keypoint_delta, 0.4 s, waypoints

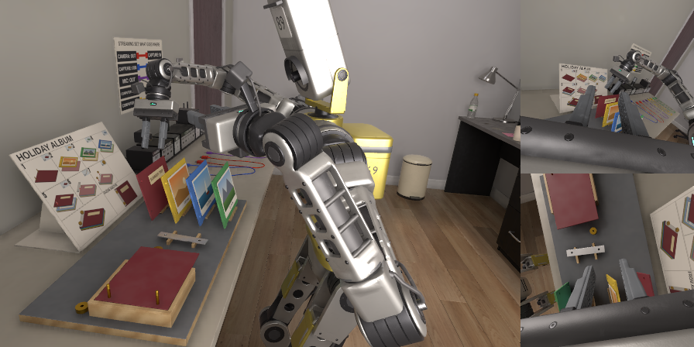R -284 268 946, -3 91 -41, -99 3 14, 36. L -89 114 599, -65 -1 76, 75 -15 64, 35. Base. Camera 545, 1 34 94, 100 -4 0

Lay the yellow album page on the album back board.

R488586549526491498536505496 L421628525514421490506458506 B500500500
